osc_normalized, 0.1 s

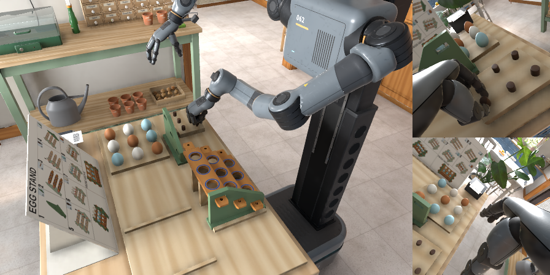R 470 -416 288, 0 0 -100, 100 0 0, 96, tips 17 -13 122, 29 106 123, 6 107 125, -18 107 121. L 421 -256 59, -7 -14 -99, -99 14 5, 1, tips 15 -34 123, 25 -59 124, 6 -44 71, -13 -41 62. Base. Camera 840 681 812, -34 -69 -63, -89 45 -2

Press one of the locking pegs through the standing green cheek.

[0.000, 0.000, 0.000, 0.000, 0.000, 0.000, -1.00, 0.000, 0.000, 0.000, 0.000, 0.000, 0.000, 0.000, 0.000, 0.000, 0.000, 0.000, 0.000, 0.023, 0.074, 0.083, 0.000, -0.001, 0.014, 1.00, 0.000, 0.000, 0.000, 0.000, 0.000, 0.000, 0.000, 0.000, -0.007, 0.000, 0.000, -0.011, 0.000, 0.000, 0.000]
